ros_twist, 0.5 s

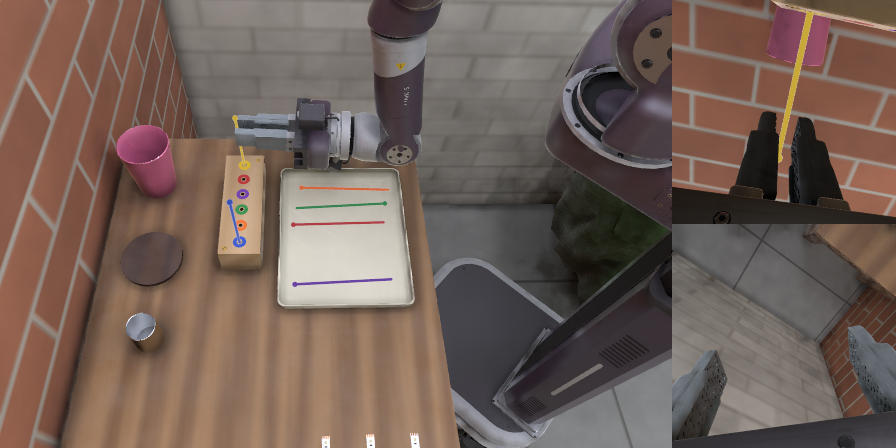R 413 15 247, 0 0 -100, 0 100 0, 94. L 463 352 131, 75 66 0, -66 75 -1, 15. Camera 45 654 695, 33 -42 -85, -73 -68 5

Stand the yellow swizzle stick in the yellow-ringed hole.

right_twist: {linear: {x: 0.000, y: 0.000, z: 0.000}, angular: {x: 0.00, y: 0.00, z: 0.00}}
right_gripper: {position: 0.094}
left_twist: {linear: {x: -0.042, y: -0.037, z: 0.017}, angular: {x: -0.02, y: -0.01, z: 0.00}}
left_gripper: {position: 0.028}
